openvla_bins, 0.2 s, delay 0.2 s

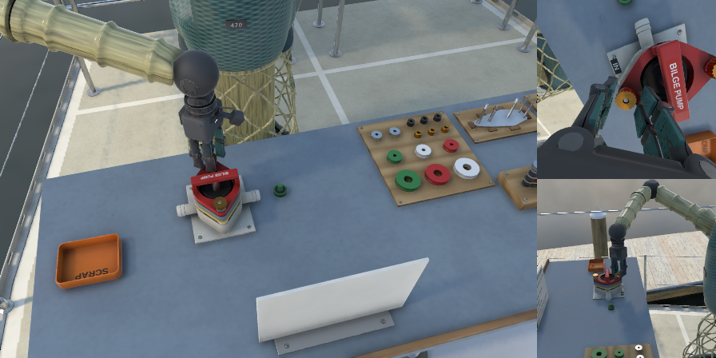R -134 -53 1007, 0 62 78, -38 72 -58, 37. Base. Camera 879, 0 -62 -78

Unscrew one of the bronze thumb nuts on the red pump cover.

128 128 127 128 157 165 85 128 128 128
